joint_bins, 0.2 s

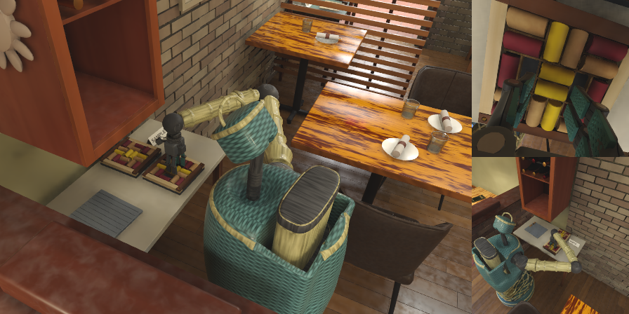R joints 104 58 84 129 -80 -90 65, 559 -203 59, 0 0 -100, 10 -100 0, 54. Torso joints 407. Base. Camera -338 755 1202, 40 -66 -64, -83 -55 5

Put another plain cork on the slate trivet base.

128 121 133 125 132 125 124 123 127 128 128 128
